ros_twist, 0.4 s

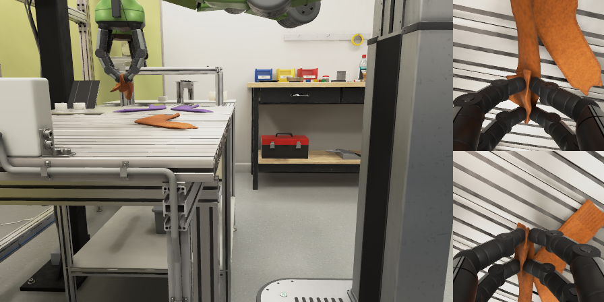R 573 -34 910, 0 0 -100, -87 -49 0, 1, tips 19 -9 146, 18 7 146, -18 1 145, -18 -16 145. L 512 140 910, 0 0 -100, -99 -16 0, 1, tips 19 7 147, 18 -10 147, -18 -8 147, -18 8 147. Base. Camera 276 848 891, 4 -98 -19, -100 -4 -1

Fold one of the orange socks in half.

right_twist: {linear: {x: -0.049, y: -0.017, z: -0.029}, angular: {x: 0.00, y: 0.00, z: 1.27}}
right_gripper: {position: 0.000}
right_thumb: {thumb_x: 0.000, thumb_y: 0.000, thumb_z: 0.000}
right_index: {index_x: 0.000, index_y: 0.000, index_z: 0.000}
right_middle: {middle_x: 0.000, middle_y: 0.000, middle_z: 0.000}
right_ring: {ring_x: 0.000, ring_y: 0.000, ring_z: 0.000}
left_twist: {linear: {x: -0.051, y: -0.019, z: -0.031}, angular: {x: 0.00, y: 0.00, z: -1.27}}
left_gripper: {position: 0.000}
left_thumb: {thumb_x: 0.000, thumb_y: 0.000, thumb_z: 0.000}
left_index: {index_x: 0.000, index_y: 0.000, index_z: 0.000}
left_middle: {middle_x: 0.000, middle_y: 0.000, middle_z: 0.000}
left_ring: {ring_x: 0.000, ring_y: 0.000, ring_z: 0.000}
cmd_vel: {linear: {x: 0.000, y: 0.000}, angular: {z: 0.000}}
